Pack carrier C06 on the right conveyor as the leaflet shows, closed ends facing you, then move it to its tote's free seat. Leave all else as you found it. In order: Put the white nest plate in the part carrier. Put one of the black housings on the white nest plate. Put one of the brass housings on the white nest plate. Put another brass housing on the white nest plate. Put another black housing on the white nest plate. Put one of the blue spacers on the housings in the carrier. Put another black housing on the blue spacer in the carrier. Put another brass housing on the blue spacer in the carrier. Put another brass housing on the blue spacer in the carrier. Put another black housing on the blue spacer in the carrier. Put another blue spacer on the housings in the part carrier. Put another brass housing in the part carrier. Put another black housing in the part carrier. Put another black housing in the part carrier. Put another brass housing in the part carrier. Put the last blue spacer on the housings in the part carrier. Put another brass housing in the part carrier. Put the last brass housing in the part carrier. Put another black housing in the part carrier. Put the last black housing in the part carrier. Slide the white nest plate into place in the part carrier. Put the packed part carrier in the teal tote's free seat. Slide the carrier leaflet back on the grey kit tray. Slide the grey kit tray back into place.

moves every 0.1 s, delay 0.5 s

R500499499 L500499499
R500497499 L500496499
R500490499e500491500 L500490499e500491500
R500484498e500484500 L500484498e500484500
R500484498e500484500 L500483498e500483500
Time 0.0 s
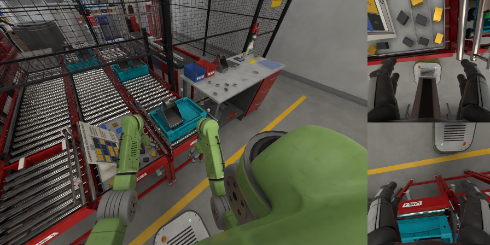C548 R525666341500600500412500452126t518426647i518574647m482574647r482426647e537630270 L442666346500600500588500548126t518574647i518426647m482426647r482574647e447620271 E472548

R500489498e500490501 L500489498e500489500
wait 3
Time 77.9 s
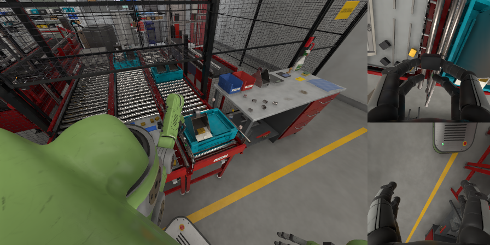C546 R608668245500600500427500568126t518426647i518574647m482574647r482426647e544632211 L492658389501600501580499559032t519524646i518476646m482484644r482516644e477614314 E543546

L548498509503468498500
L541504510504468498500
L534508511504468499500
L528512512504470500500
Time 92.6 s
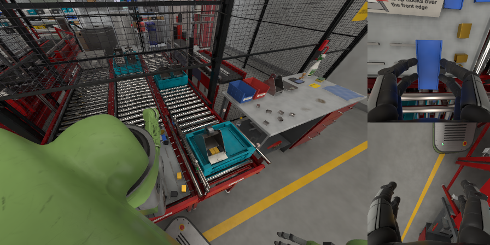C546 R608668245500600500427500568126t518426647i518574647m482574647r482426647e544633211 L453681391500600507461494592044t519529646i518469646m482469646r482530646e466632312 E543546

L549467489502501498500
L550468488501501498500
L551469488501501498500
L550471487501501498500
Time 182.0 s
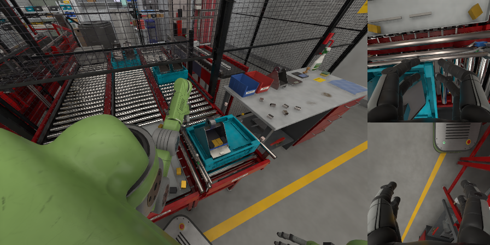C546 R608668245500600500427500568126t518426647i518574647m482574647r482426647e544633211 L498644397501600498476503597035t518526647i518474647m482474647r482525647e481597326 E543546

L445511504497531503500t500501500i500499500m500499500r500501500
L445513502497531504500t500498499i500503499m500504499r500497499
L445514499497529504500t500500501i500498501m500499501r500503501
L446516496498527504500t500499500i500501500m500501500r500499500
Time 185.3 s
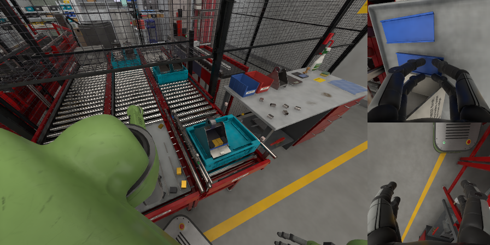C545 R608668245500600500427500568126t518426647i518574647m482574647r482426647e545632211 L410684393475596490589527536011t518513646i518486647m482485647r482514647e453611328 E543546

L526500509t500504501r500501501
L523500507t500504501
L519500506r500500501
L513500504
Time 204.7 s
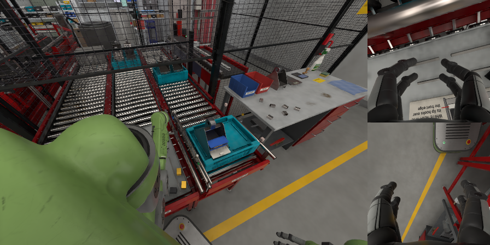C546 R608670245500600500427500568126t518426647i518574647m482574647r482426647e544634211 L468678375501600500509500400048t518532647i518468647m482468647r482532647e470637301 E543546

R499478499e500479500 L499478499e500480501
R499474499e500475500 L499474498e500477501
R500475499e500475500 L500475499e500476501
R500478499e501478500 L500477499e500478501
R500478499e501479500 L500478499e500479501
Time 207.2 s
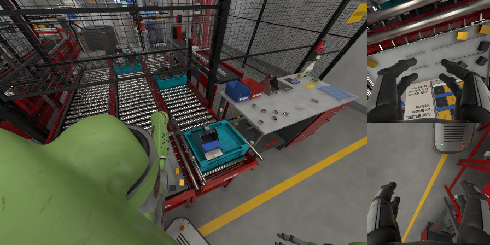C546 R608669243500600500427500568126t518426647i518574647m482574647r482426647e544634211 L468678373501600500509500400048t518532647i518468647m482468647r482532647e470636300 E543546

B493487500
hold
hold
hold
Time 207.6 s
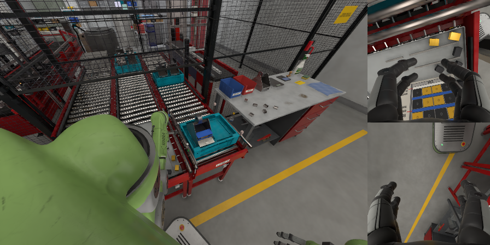C545 R607669246500600501427499568126t518426647i518574647m482574647r482426647e543634215 L467677376501600501509501400048t518532647i518468647m482468647r482532647e469637305 E543546

L500499499
hold
hold
hold
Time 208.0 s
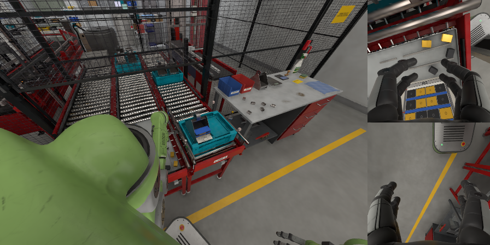C545 R607669246500600500427500568126t518426647i518574647m482574647r482426647e544634212 L467677375501600501509501400048t518532647i518468647m482468647r482532647e470637302 E543546

hold
hold
L500502501
L502509501
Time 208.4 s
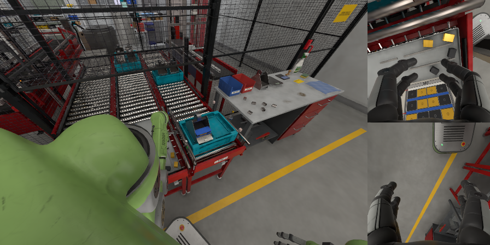C546 R608669244500600500427500568126t518426647i518574647m482574647r482426647e545634210 L468678374501600500509500400048t518532647i518468647m482468647r482532647e471636300 E543546

L505517501
L506522501
L506525503500500500500
L506526503
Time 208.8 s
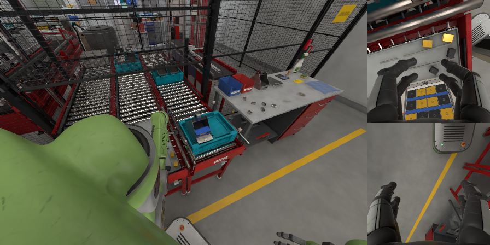C546 R608669245500600500427500568126t518426647i518574647m482574647r482426647e544634211 L468678375501600500509500400048t518532647i518468647m482468647r482532647e470637300 E543546

L506526503500500501500
L505525502
L503522500501500500500
L501517498
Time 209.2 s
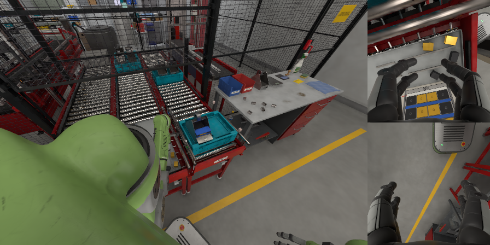C545 R608669245500600500427500568126t518426647i518574647m482574647r482426647e544634211 L469684376501600500509500400048t518532647i518468647m482468647r482532647e471639301 E543546

L500510499
L500505499
hold
hold
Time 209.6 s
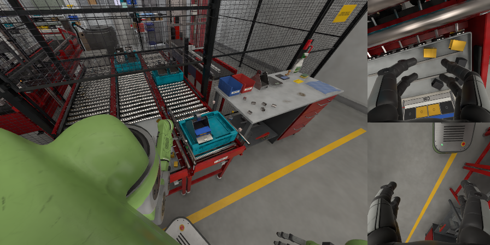C546 R608669245500600500427500568126t518426647i518574647m482574647r482426647e544634211 L472698377500600499509499400048t518532647i518468647m482468647r482532647e472642301 E543546

hold
hold
hold
hold
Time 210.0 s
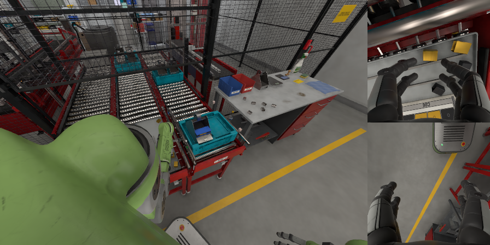C545 R608669245500600500427500568126t518426647i518574647m482574647r482426647e544634211 L473702377500600500509500400048t518532647i518468647m482468647r482532647e472643301 E543546

L500500498
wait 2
L500499499
hold
L500500499
L500506499
L499513498
L499518498
L500519499
L500514500
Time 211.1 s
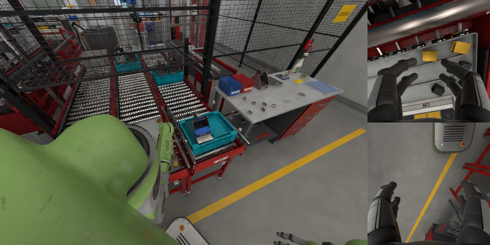C546 R608669245500600500427500568126t518426647i518574647m482574647r482426647e544634211 L473702377500600500509500400048t518532647i518468647m482468647r482532647e472643300 E543546

L500509499t500497500i500503500m500504500r500497500
Lt500492500i500509500m500506500r500491500
Lt500489500i500510500r500495500
L499499499t500495500i500505500m500506500r500494500
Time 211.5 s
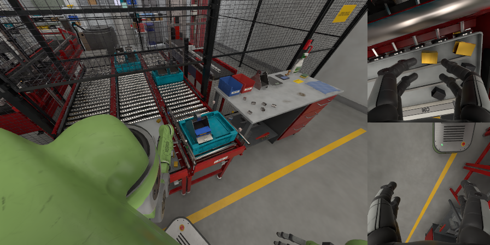C546 R608669245500600500427500568126t518426647i518574647m482574647r482426647e544634211 L473708377500600499509499400048t518532647i518468647m482468647r482532647e472644300 E543546

Lt500501500i500500499m500506500r500495500
Lt500496499i500507498m500505499r500494499
L500498499t500494498i500509498m500506498r500494498
L500489499t500493498i500510498m500505498r500495498
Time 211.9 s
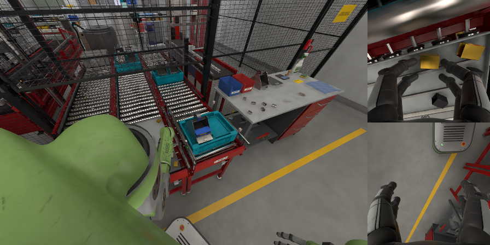C546 R608669245500600500427500568126t518426647i518574647m482574647r482426647e544634211 L473712377500600499509499400043t518529647i518471647m482471647r482529647e472644300 E543546

L500479499t500493498
L501473499500502500500
L503469500500507500500r500498500
L506466501500516500500
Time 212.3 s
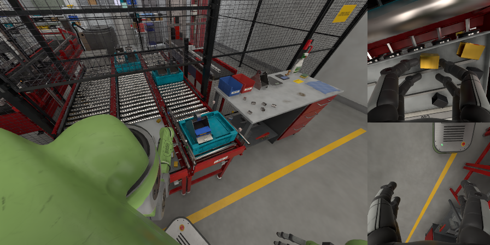C545 R608669245500600500427500568126t518426647i518574647m482574647r482426647e544634211 L472712377500600500509500400038t518527647i518473647m482478647r482522647e472644300 E543546

L510463503500524500500
L512464504500529500500
L513468505500532500500
L515471506500532499500
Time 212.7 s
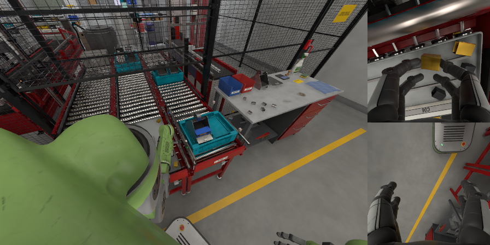C546 R608669245500600500427500568126t518426647i518574647m482574647r482426647e544634211 L473706377500600500508500400032t518524646i518476646m482482645r482518645e472644299 E543546

L516473506500532499500
L518474506501532499500
L521475507501532499500
L523477509500532500500
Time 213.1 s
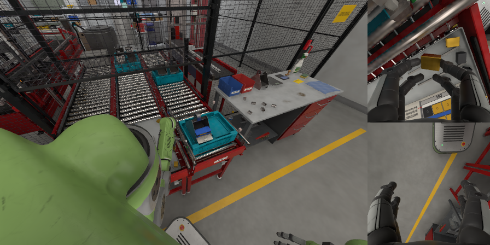C545 R608669245500600500427500568126t518426647i518574647m482574647r482426647e544634211 L476691378500600501481501402031t518523646i518476646m482482645r482516645e473640302 E543546

L525478510500532499500
L527480511500532499500
L528481512501532499500
L528482512501532498500
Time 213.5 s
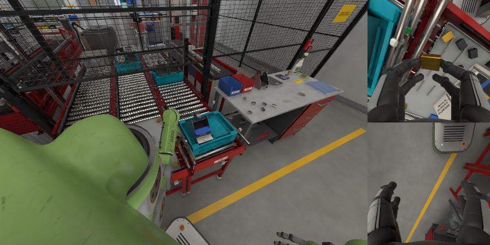C546 R608669245500600500427500568126t518426647i518574647m482574647r482426647e544634211 L484677381502600502432502427031t518523646i518476646m482482645r482516645e475635306 E543546

L527484511500532498500
L526487510500531499500
L525489510500531499500
L525491510500532498500e512482515
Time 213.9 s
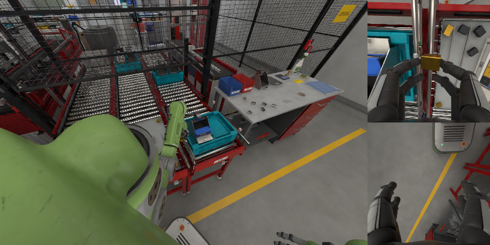C546 R608669245500600500427500568126t518426647i518574647m482574647r482426647e544634211 L495668386503600501405503468031t518523646i518476646m482482645r482516645e479628313 E543546

L524493509500532498500e512483514
L523496509500531498500e512485514
Re501501500 L522498508500531498500e512486514
L520499507500529499500
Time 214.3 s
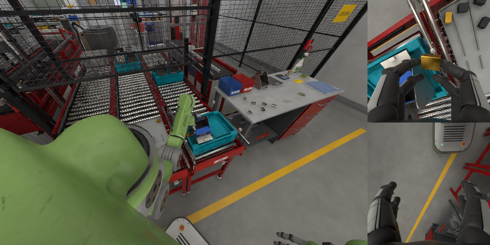C546 R608669245500600500427500568126t518426647i518574647m482574647r482426647e544634211 L507662391504600499401505516031t518523646i518476646m482482645r482516645e484620321 E543546

L517500507500526499500
L515500506500522499500
L512501504501518499500
L508503502501512499500
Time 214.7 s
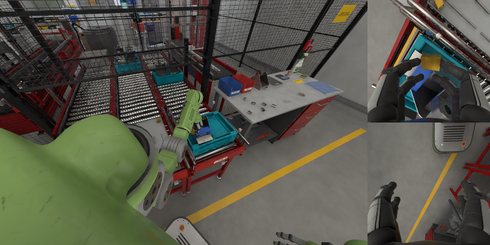C546 R608670244500600500427500568126t518426647i518574647m482574647r482426647e544634210 L518660396505600495421507561031t518523646i518476646m482482645r482516645e489613328 E543546

L504505500500506499500
L501503499
L499500499501501500500
L499499499
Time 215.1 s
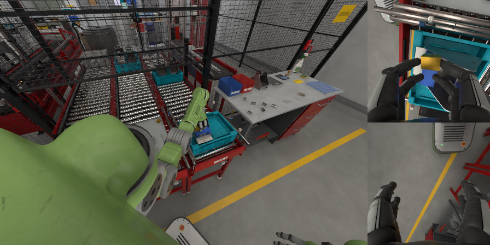C546 R608670244500600500427500568126t518426647i518574647m482574647r482426647e544635210 L526660399504600492452509587031t518523646i518476646m482482645r482516645e494607334 E543546

hold
hold
L499503499500500499500
L498508499
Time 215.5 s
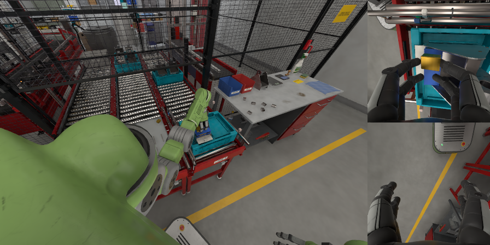C546 R607670244500600500427500568126t518426647i518574647m482574647r482426647e544635210 L529662400504600491463510592031t518523646i518476646m482482645r482516645e496607335 E543546

L498510499500500499500
L499510499
L499509499
L499508498
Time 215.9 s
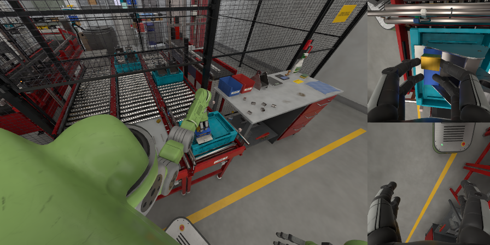C546 R608670244500600500427500568126t518426647i518574647m482574647r482426647e544635210 L529662400504600492463509593031t518523646i518476646m482482645r482516645e496607335 E543546

L498505498
L497502498
hold
L499500498t500497500i500506499
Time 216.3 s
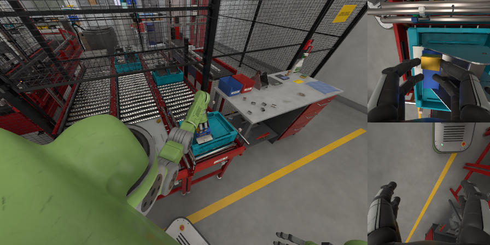C546 R608670244500600500427500568126t518426647i518574647m482574647r482426647e544635210 L528667400505600492463509593031t518523646i518476646m482482645r482516645e495609334 E543546

Lt500499500i500502500
Lt500501500i500499500m500499500r500501500
Li500498500m500498500r500502500
Lt500502500i500498500m500497500r500503500
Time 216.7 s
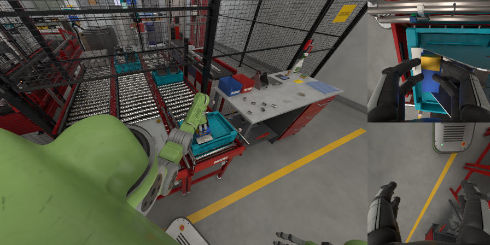C546 R607670244500600500427500568126t518426647i518574647m482574647r482426647e544635210 L528669400505600492463509593031t518523646i518476646m482482645r482516645e495611334 E543546

Lt500503500i500497500m500497500r500503500
Lt500506500i500494500m500492501r500508501
Lt500508500m500490501r500512501
Lt500506500m500490501r500511501
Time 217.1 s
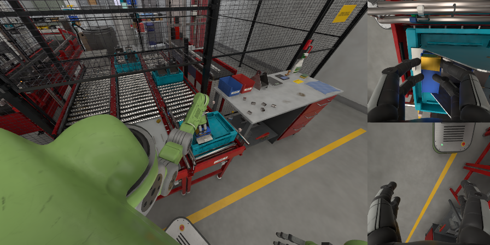C546 R607670244500600500427500568126t518426647i518574647m482574647r482426647e544635210 L528669400505600492463509593032t518524646i518476647m482482645r482516645e495611334 E543546

Lt500503500r500508501
L499498499t500499501i500499500
L500491499t500499500
L500484499r500501500
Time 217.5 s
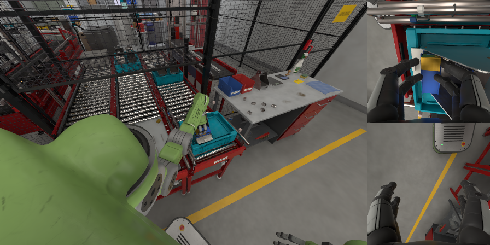C546 R608670244500600500427500568126t518426647i518574647m482574647r482426647e544635210 L528670400505600492463509593039t518528646i518472647m482479645r482520645e495611334 E543546

L501481497
L499482494501502500500
L492486487502509499500
L482490480502516498500
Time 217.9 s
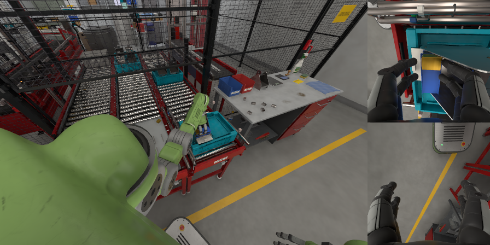C546 R608670244500600500427500568126t518426647i518574647m482574647r482426647e544635210 L528670400505600492463509593049t518533646i518468647m482469646r482530646e495611334 E543546

L471494475502522496500
L462499473503527495500
L455506473503526495500
L450511473501523496500
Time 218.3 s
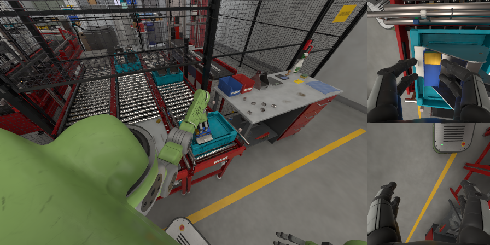C546 R607670244500600500427500568126t518426647i518574647m482574647r482426647e544635210 L528662399505600493465508593048t518532646i518468647m482469646r482532646e495609333 E543546

L448515475500518497500
L447518477500514498500
L448522479500511498500
L449525480500509499500
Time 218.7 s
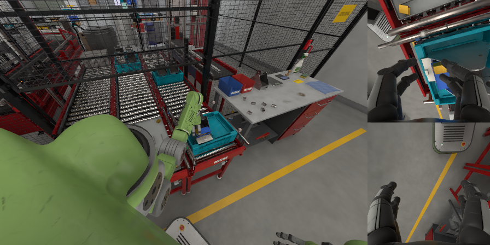C546 R607670244500600500427500568126t518426647i518574647m482574647r482426647e544634210 L516660390509600496496505600048t518532646i518468647m482469646r482532646e486613321 E543546

L451528481500507499500
L453531482500506499500
L455535483500505500500
L457537484500504500500
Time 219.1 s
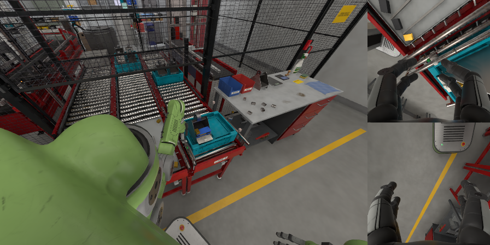C545 R608670245500600500427500568126t518426647i518574647m482574647r482426647e544635211 L495666379513599495524501597048t518532646i518468647m482469646r482532646e476617307 E543546

L462536486500503500500
L466533488500502500500
L473529490500502501500
L479524492
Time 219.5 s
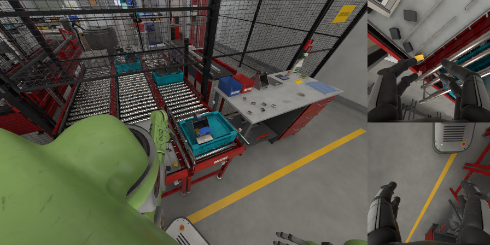C545 R608670245500600500427500568126t518426647i518574647m482574647r482426647e544635211 L476676372515599494534500594048t518532646i518468647m482469646r482532646e470622299 E543546

L488517495
L495512497
L498506499501500500500
hold
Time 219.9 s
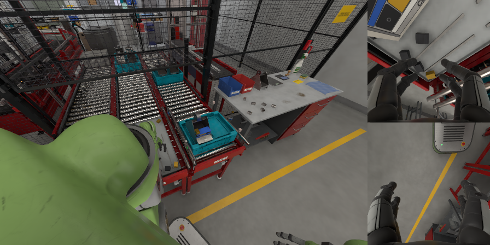C545 R608670245500600500427500568126t518426647i518574647m482574647r482426647e545635211 L456694365517598493540500592048t518532646i518468647m482469646r482532646e466626296 E543546

hold
hold
hold
L500507499500501500500
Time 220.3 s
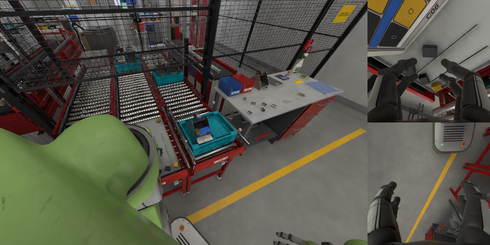C546 R608670245500600500427500568126t518426647i518574647m482574647r482426647e545635211 L450702363516598492541501591048t518532646i518468647m482469646r482532646e465629296 E543546

L500516500
L499520500500501501500
L499519500
L500514499
L500508499t500498500i500503500m500502500r500497500
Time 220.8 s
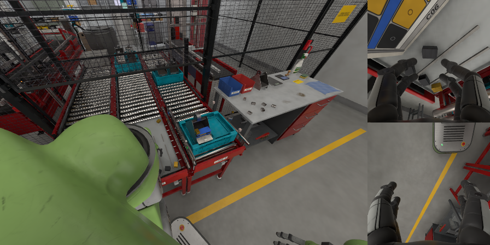C545 R608670245500600500427500568126t518426647i518574647m482574647r482426647e545635211 L450703363516598493541500591048t518532646i518468647m482469646r482532646e465629296 E543546

L500504498t500492500i500509500m500508500r500492500
Lt500497500i500502500m500501500r500499500
Lt500496499i500507498m500507499r500493498
Lt500499500i500502500m500501500r500498500
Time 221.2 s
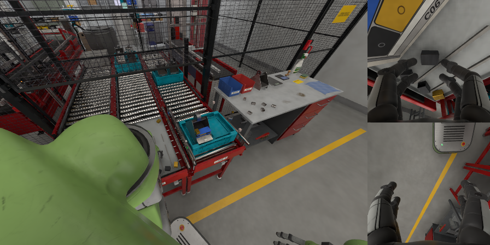C545 R608670245500600500427500568126t518426647i518574647m482574647r482426647e545635211 L450710363515598492543501590048t518532646i518468647m482469646r482532646e465632298 E543546

Lt500496500i500505500m500504500r500496500
Lt500501501i500499501m500503501r500497501
Lr500496500
Lt500498500i500505499m500502500
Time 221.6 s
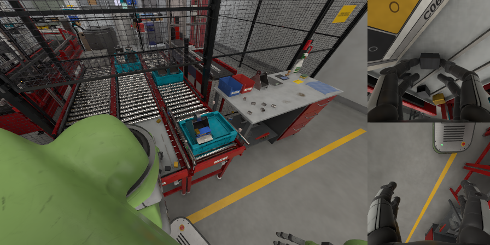C545 R608670245500600500427500568126t518426647i518574647m482574647r482426647e545635211 L450714363515599492543500590038t518527646i518473647m482473646r482527647e465632298 E543546

Lt500493498i500509498m500505498r500495498
L500498499m500505498
L500487499t500494499m500505499r500496499
L501475500i500507498
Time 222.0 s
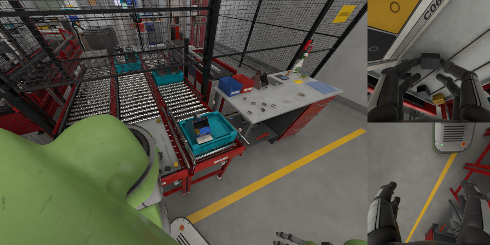C545 R608670245500600500427500568126t518426647i518574647m482574647r482426647e545635211 L450714363515599492543500590036t518526647i518474647m482476646r482524646e465632298 E543546

L507466501500498499500
L515461504500496499500t500496499i500508498
L526458508499494500500
L537457512499492499500
